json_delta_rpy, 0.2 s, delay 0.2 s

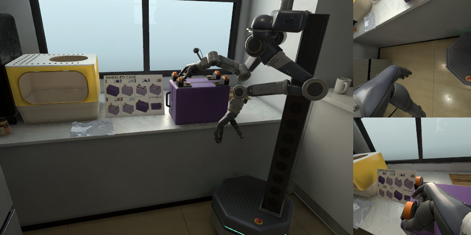R 562 36 994, 51 49 -71, 69 -72 0, 44, tips 14 6 125, 15 87 126, 6 44 72, -10 40 62, -22 39 56. L 128 306 811, -44 26 -86, -90 -4 44, 96, tips 15 12 123, 21 -106 124, 4 -106 125, -13 -107 122, -28 -104 102. Base. Camera -150 1357 1392, 44 -80 -41, -87 -50 3

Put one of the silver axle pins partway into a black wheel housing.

{"right": {"position": {"x": -1.7, "y": -2.1, "z": 9.3}, "ring": {"ring_x": 0.0, "ring_y": -0.3, "ring_z": 1.4}}}
